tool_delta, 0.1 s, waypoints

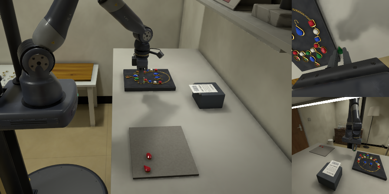R 0 528 1042, 0 100 1, 7 1 -100, 17. Base. Camera 1428, 2 51 86, 100 -4 0

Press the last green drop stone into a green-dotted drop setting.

R498467500499501506483 B500500500
